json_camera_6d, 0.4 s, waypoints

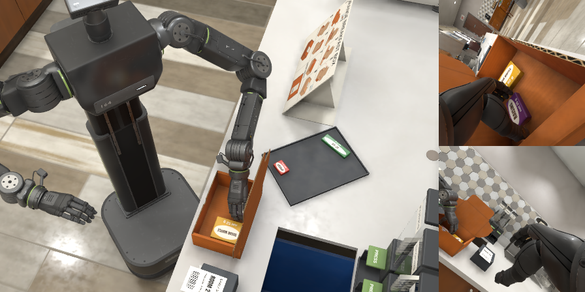R -364 185 1307, 64 58 50, 71 -19 -68, 62, tips 13 2 105, 18 76 105, 4 77 105, -10 77 102, -23 78 91. L 66 197 1574, 28 61 74, 32 -79 53, 68, tips 13 1 104, 17 -80 105, 3 -80 106, -10 -80 102, -23 -80 90. Base. Camera 2323, -3 -56 -83
{"right": {"position": [-0.364, 0.185, 1.307], "rotation": [0.305, -0.791, 0.531, 0.706, -0.186, -0.683], "gripper": 0.062, "thumb": [0.013, 0.002, 0.105], "index": [0.018, 0.076, 0.105], "middle": [0.004, 0.077, 0.105], "ring": [-0.010, 0.077, 0.102], "little": [-0.023, 0.078, 0.091]}, "left": {"position": [0.066, 0.197, 1.574], "rotation": [-0.905, -0.093, 0.415, 0.322, -0.788, 0.525], "gripper": 0.068, "thumb": [0.013, 0.001, 0.104], "index": [0.017, -0.080, 0.105], "middle": [0.003, -0.080, 0.106], "ring": [-0.010, -0.080, 0.102], "little": [-0.023, -0.080, 0.090]}, "base": [0.000, 0.000, 0.000]}

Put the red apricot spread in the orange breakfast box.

{"right": {"position": [-0.364, 0.185, 1.307], "rotation": [0.305, -0.791, 0.530, 0.706, -0.186, -0.684], "gripper": 0.062, "thumb": [0.013, 0.002, 0.105], "index": [0.018, 0.076, 0.105], "middle": [0.004, 0.077, 0.105], "ring": [-0.010, 0.078, 0.102], "little": [-0.023, 0.078, 0.091]}, "left": {"position": [0.065, 0.180, 1.548], "rotation": [-0.905, -0.093, 0.415, 0.322, -0.788, 0.525], "gripper": 0.069, "thumb": [0.012, 0.001, 0.104], "index": [0.017, -0.080, 0.105], "middle": [0.003, -0.080, 0.106], "ring": [-0.010, -0.080, 0.102], "little": [-0.024, -0.081, 0.089]}, "base": [0.000, 0.000, 0.000]}
